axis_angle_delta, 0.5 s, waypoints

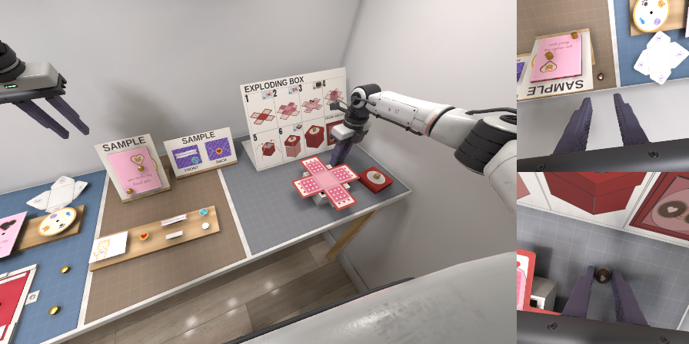R 557 -455 15, 0 0 -100, 21 -98 0, 29. L 677 336 228, 24 2 -97, -10 99 0, 36. Base. Head -16 48. Camera 146 -22 524, 64 -18 -74, -28 -96 0

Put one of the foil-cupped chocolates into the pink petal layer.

right position: 0.0 0.0 0.0; rotation: -0.25 -0.94 -0.24 0.2; gripper: 2.3
left position: -0.1 -0.1 0.0
